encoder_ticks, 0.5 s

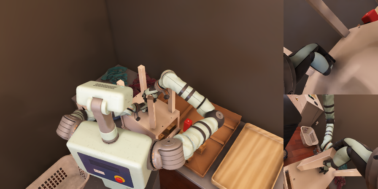R joints 67 43 -41 110 125 -91 3, 375 -21 486, 7 7 -100, -15 99 6, 28, tips 11 18 104, 18 58 105, 4 59 105. L joints 38 36 -58 98 18 -43 65, 511 48 243, 36 -22 -91, -78 46 -42, 0, tips 18 -37 68, 14 -40 105, 5 -37 62. Torso joints 419. Base. Camera -427 -367 1373, 65 32 -69, 36 -93 -9
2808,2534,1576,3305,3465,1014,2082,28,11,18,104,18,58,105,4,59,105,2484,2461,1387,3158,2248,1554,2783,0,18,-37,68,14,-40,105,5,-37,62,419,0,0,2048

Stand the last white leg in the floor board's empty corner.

2811,2535,1577,3298,3470,1012,2079,13,13,43,96,17,43,101,4,50,102,2483,2453,1380,3140,2244,1562,2779,0,18,-37,67,13,-45,105,4,-36,62,419,0,0,2048
